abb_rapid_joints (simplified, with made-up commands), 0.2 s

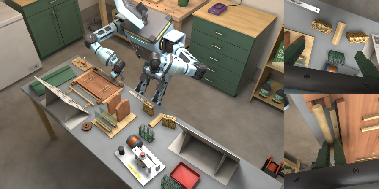R joints 113 15 -115 114 -97 92 12, 354 -115 53, 0 -42 -91, 100 0 0, 11. L joints 115 70 -65 116 -78 112 -127, 404 366 315, 0 0 -100, -8 100 0, 110. Torso joints 431. Base. Camera 1324 1120 1440, -51 -48 -72, -67 74 -3
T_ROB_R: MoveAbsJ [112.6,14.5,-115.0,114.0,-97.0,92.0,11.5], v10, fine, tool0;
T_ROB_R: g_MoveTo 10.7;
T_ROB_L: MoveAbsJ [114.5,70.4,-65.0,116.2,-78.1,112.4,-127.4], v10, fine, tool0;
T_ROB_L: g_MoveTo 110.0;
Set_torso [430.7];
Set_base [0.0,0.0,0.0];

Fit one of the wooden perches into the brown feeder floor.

T_ROB_R: MoveAbsJ [111.5,13.7,-115.8,112.7,-97.8,91.9,11.5], v60, fine, tool0;
T_ROB_R: g_MoveTo 0.0;
Set_base [-0.1,0.0,0.0];
